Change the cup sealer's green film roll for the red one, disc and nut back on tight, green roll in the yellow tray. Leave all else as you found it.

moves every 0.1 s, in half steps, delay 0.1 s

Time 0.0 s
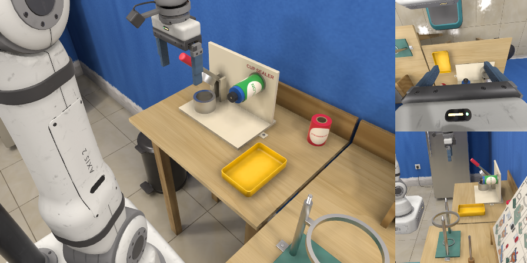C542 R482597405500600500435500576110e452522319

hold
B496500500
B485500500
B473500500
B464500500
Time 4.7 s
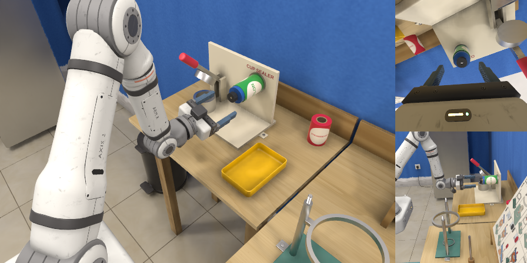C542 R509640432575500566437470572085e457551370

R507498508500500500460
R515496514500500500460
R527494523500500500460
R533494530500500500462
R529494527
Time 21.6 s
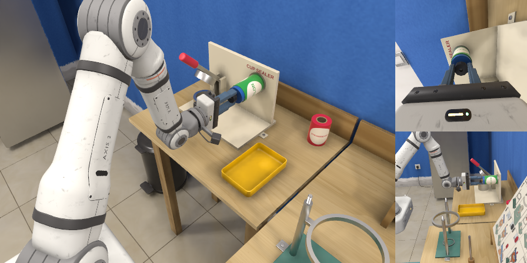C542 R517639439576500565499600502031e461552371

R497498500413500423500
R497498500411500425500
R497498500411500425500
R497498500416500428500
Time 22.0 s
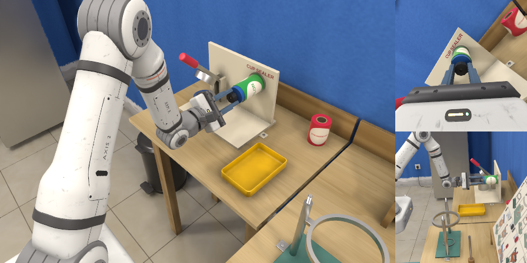C542 R517639439575500566547569446031e461552371

R497498500447500454500
R498498499479500481500
hold
hold
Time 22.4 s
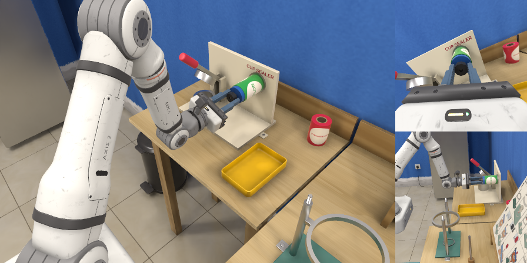C542 R517639439575500566562534429031e461552371

R498498499504500505511
R498498499512500511500
R498498499539500535500
R500502500568500559500
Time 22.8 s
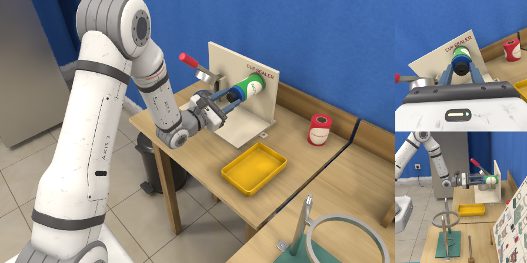C542 R516638439575500566560541432042e461552370

R500502500584500574500
R500500500587500577500
R500500500587502577500
R500500500587502577500
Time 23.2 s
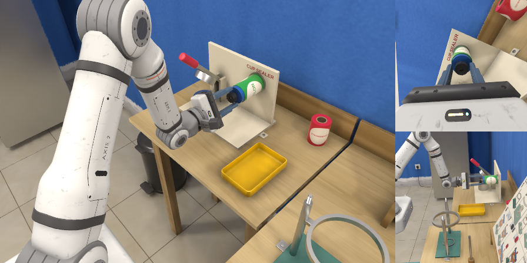C542 R516638439575500566523594474042e461552370

R500500500587500577500
R500498500589500575500
R500498500587500577500
R498500499586500576500
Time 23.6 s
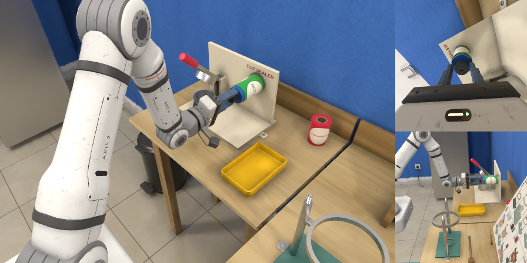C542 R516638439576500565470589535042e461552370

R500500497586500576500
R500500500589500575500
R500500500589500575500
R500500500587500577500
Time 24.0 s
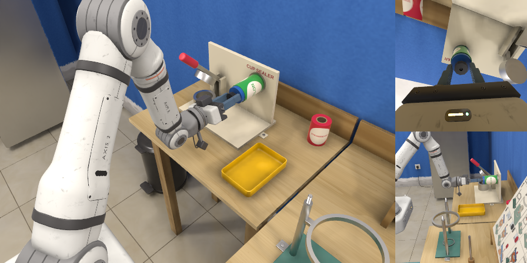C542 R516639439576500566435517575042e461552371

R500500500587500577500
R500498500587500577500
R500500500587500577500
R500498500589500575500
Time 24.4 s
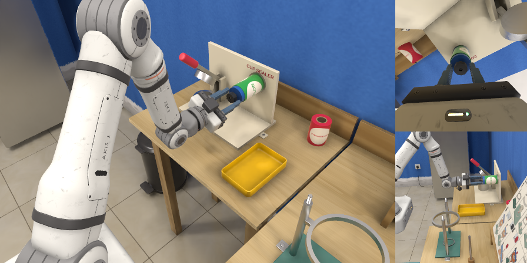C542 R516639439576500566449438560042e461552370

R500500500589500575500
R500500500587500577500
R500500500587500577500
R500498500587500574500
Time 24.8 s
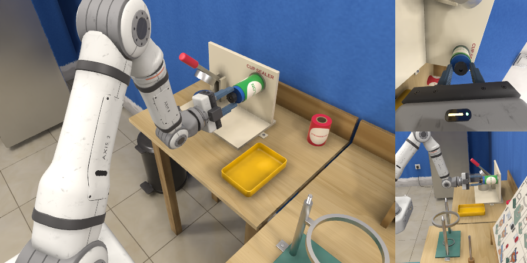C542 R516639439576500565489402514042e461552370

R500500500587500574500
R500500500587500577500
R498500499587500577500
R498498499589500575500
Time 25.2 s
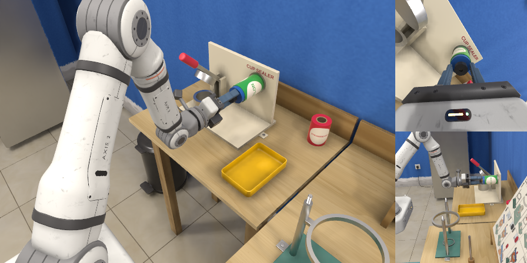C542 R516639439575500566540420455042e461552370

R500500500589500575500
R500500500582500570500
R500500500553500546500
R500498500521500519500
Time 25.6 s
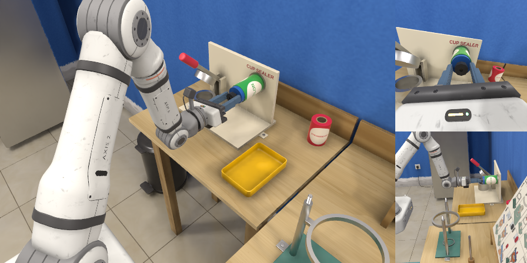C542 R516639439575500566565485425042e461552371

hold
hold
R500500500495500496460
R498500499487500490500
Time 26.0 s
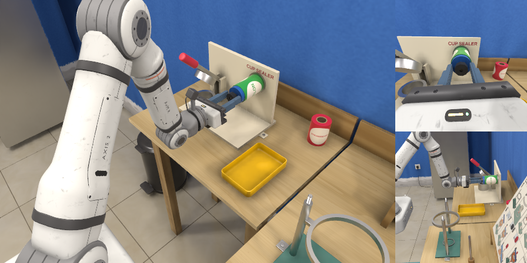C542 R516638439575500566565489425042e461552370

R498500499461500465500
R500500500432500441500
R500500500416500426500
R500500500413500423500
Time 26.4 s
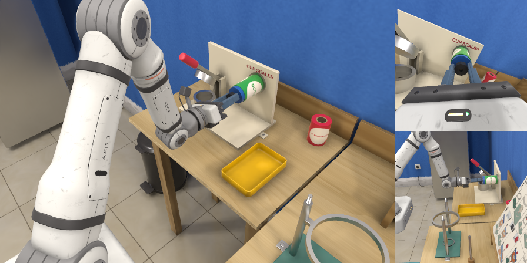C542 R516639439575500566556448436031e461552370

R500500500413500423500
R500500500413500423500
R501500498411500425500
R501498498413500423500
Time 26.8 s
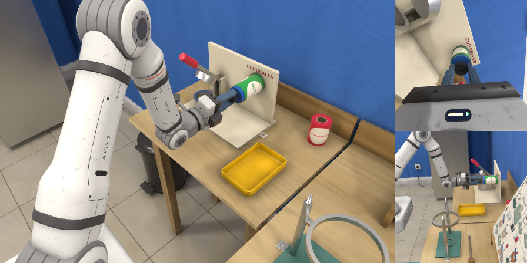C542 R516639439575500566512402485031e461552371

R501498498413500423500
R501498498413500423500
R501498498413500423500
R501498498413500423500
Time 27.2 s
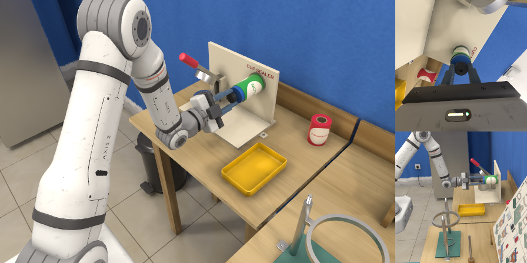C542 R516639439575500566455426551031e461552371

R501498498413500423500
R500498500413500423500
R500498500414500424500
R500496500414500424500
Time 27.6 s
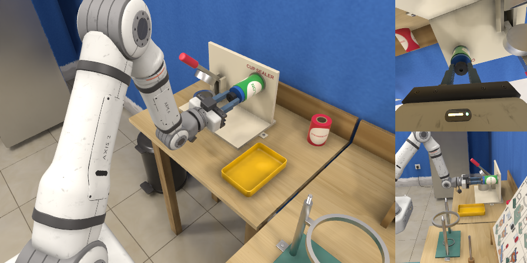C542 R516639439575500566435490575031e461552371

R500496500413500423500
R500498500413500423500
R500498500413500423500
R500498500413500423500
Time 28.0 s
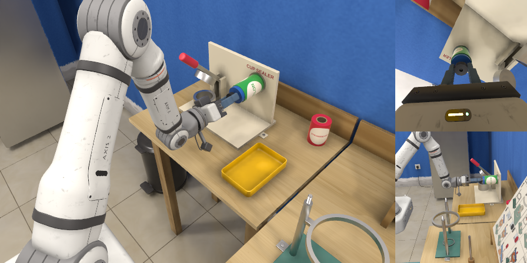C542 R516639439575500566451566557031e461552371

R499498502413500423500
R499498502413500423500
R499498502413500423500
R499498502413500423500
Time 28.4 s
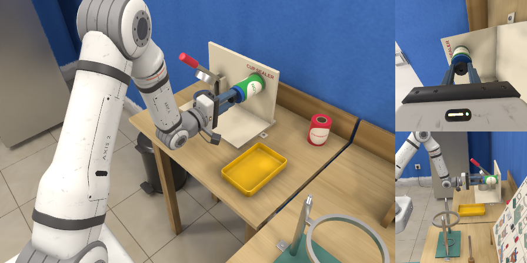C542 R516639439575500566499600501031e461552370

R499500502413500423500
R499500502413500423500
R499500502413500423500
R500500500418500430500
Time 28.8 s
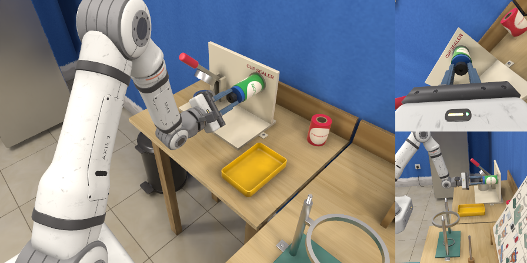C542 R516639439575500566552561440031e461552370

R500500500447500454500
R500502500479500481500
hold
hold
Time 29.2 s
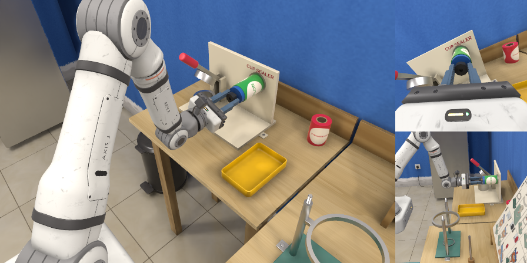C542 R516639439575500566562534429031e461552370

R500502500503500502510
R500502500510500510500
R500502500537500534500
R500500500566500558500
R500498500581500569500
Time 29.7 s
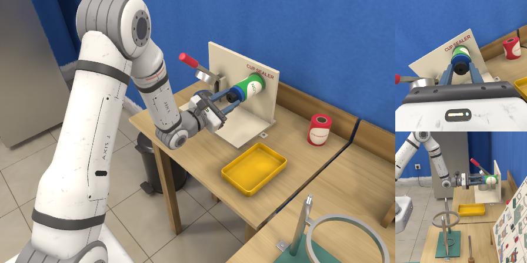C542 R516639439575500566558547434041e461552370

R498498499584500572500
R500500500584500572500
R500500500583500573500
R500500500583500573500
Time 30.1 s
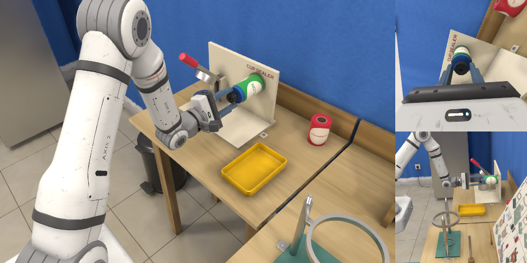C542 R516639439575500566520595478041e461552371

R498500499583500573500
R500500500583500573500
R500500500583500573500
R501498498583500573500
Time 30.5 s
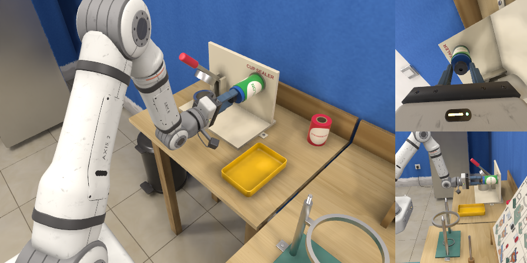C542 R516639439575500566469588535041e461552370

R500500500584500572500
R500498500584500572500
R500500500583500573500
R500500500583500573500
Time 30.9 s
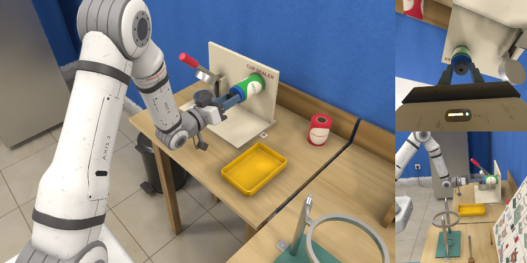C542 R516639439575500566437529572041e461552371

R500500500583500573500
R500500500583500573500
R498498499584500572500
R498498499584500572500
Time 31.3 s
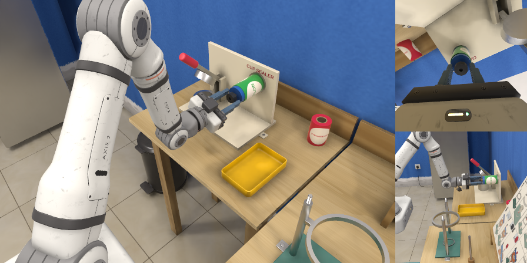C542 R516639439575500566442453566041e461552370

R500500500583500573500
R500500500583500573500
R500500500584500572500
R500500500584500572500
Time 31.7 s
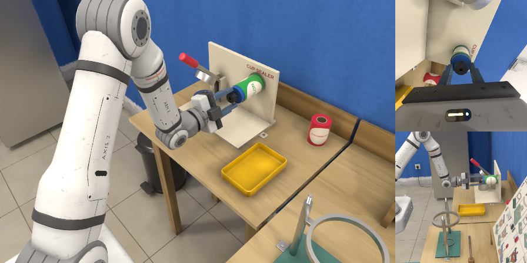C542 R516639439575500566482404522041e461552370

R500500500583500573500
R500498500583500573500
R500498500579500568500
R500500500552500544500
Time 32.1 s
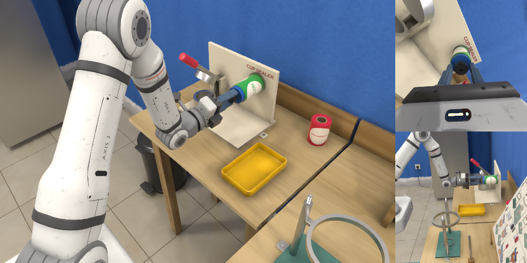C542 R516639439575500566537417458041e461552370

hold
hold
hold
R500500500497500498460
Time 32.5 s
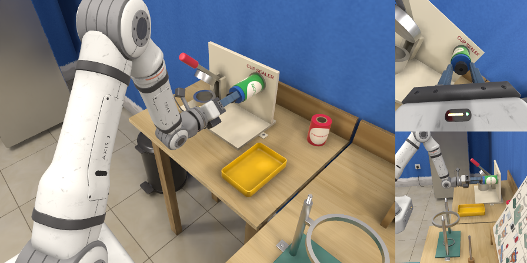C542 R516639439575500566547430446041e461552370

R500498500488500489500
R500498500463500466500
R500500500435500443500
R500500500421500429500
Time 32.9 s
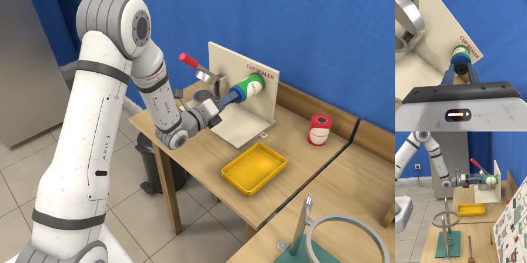C542 R516639439575500566535415460031e461552370

R500500500417500427500
R500500500417500427500
R500500500417500427500
R500500500417500427500
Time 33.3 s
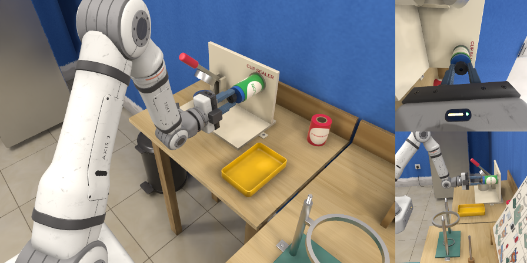C542 R516639439575500566486402517031e461552370

R500500500417500427500
R500500500417500427500
R500500500416500428500
R500500500415500427500
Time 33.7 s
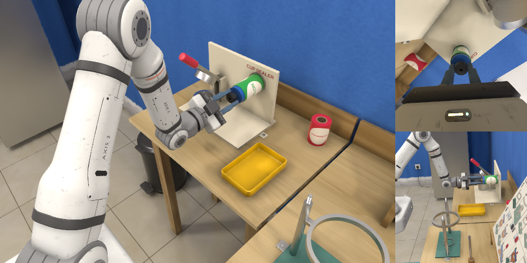C542 R516639439575500566444447564031e461552371

R500500500416500426500
R500500500416500428500
R500500500416500428500
R500500500417500427500
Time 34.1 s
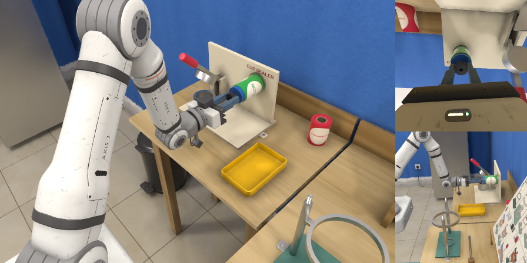C542 R516639439575500566436523573031e461552371

R500500500416500428500
R500500500416500428500
R500500500416500428500
R500500500416500428500
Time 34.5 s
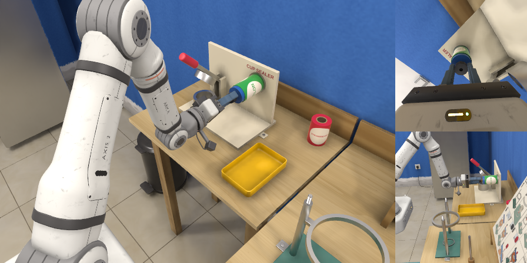C542 R516639439575500566471590533031e461552371

R500500500416500428500
R498500499416500428500
R498500499416500428500
R497500498416500428500
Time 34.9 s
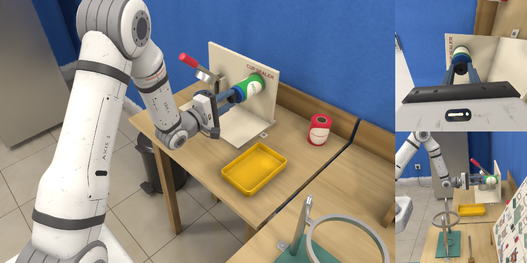C542 R516639439575500566516597482031e461552371

R497500498415500427500
R497500498415500427500
R495500496421500432500
R497498498450500457500
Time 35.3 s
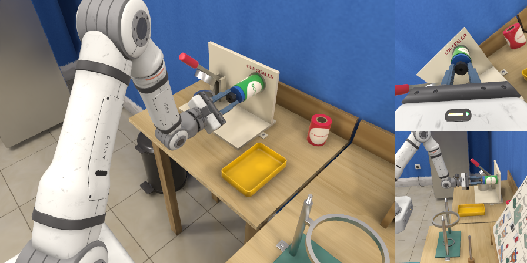C542 R516639438575500566556552435031e461552370

R498498499481500483500
hold
hold
R492500491
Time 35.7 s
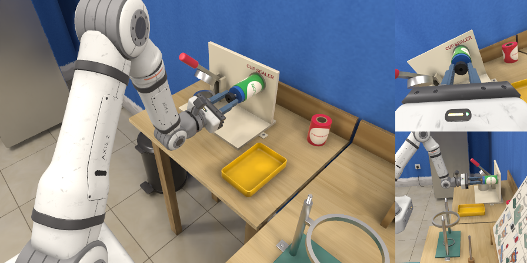C542 R515639438575500566562533429031e460552370

R481500483500500503500
R471504475505498516500
R471510475512496534500
R476516479520496556500
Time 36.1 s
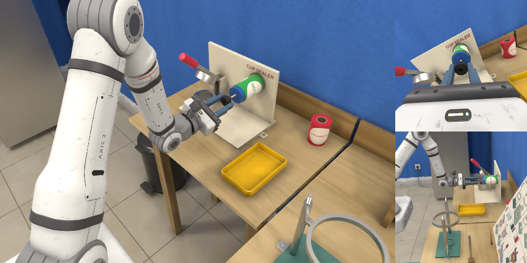C542 R511639434575504567560540430031e458550369

R481520485525498572500
R484520488528502579500
R487522490528508582500
R489524492525514582500
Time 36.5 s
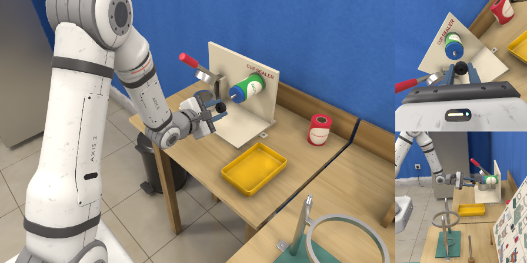C542 R507644431566528570530575442031e457542360

R488524493524520581500
R489524492521524581500
R489524492519530580500
R492524491513534578500
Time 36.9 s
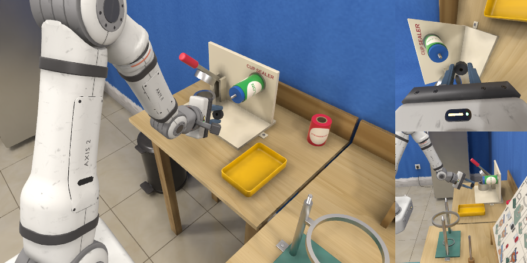C542 R505649430553551567474586455031e457537352

R490526493509538577500
R489526492506544575500
R489526492503548572500
R489526492498550569500
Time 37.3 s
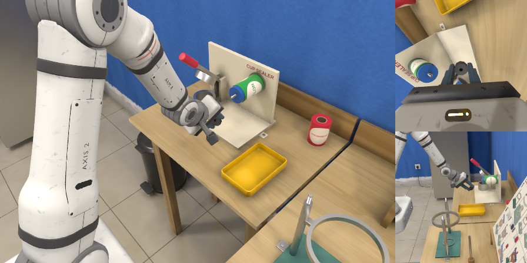C542 R503654428538572558423559477031e458535348

R492526491493554565500
R492524491490554556500
R493522492486552547500
R496522489482556544500
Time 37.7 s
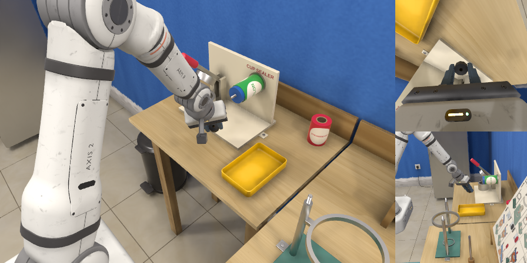C542 R501659426521588543402519508031e460536349

R496522489477562543500
R494524488472566539500
R494526488467568533500
R496530489468564526500
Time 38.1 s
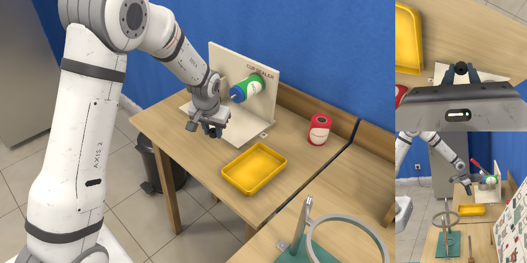C542 R500664424508598520413497549031e464540354

R496538489471552518500
R496542492479534511500
R498538496489516504500
R498528499
